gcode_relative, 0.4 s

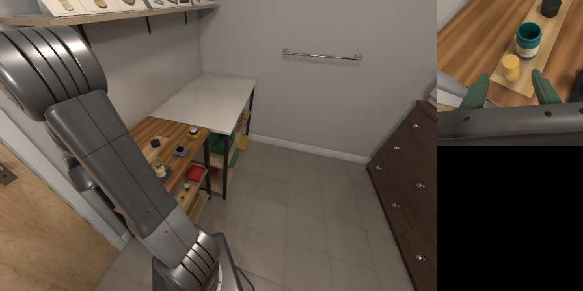R 507 222 96, 75 -8 -66, -10 -100 1, 60. Base. Camera -89 -25 648, 72 -24 -65, -31 -95 0

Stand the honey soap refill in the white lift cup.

G91 G1 X34.4 Y-5.0 Z-35.2 A0.0 B0.0 C-0.5 S60.3
